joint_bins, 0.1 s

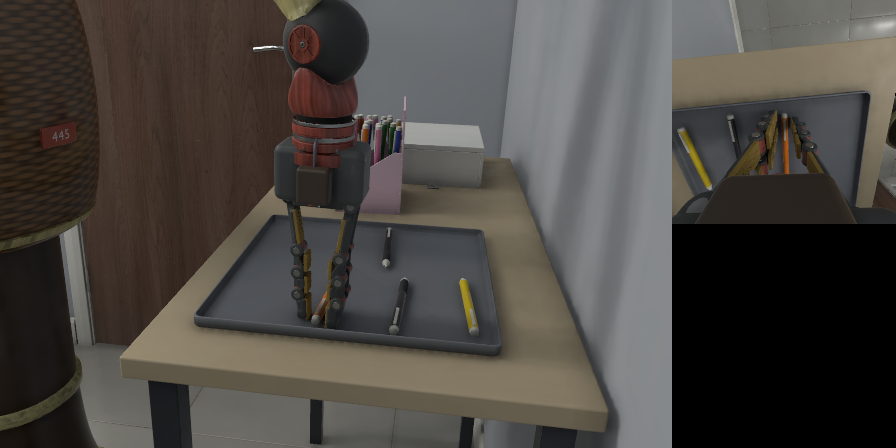R joints 7 50 30 75 0 24 72, 634 -73 26, -1 0 -100, -98 -19 1, 21. Torso joints 420. Base. Camera 893 -656 347, -36 87 -34, 92 39 2

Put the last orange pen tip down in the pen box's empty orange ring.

128 128 128 128 128 128 128 1 128 128 128 128
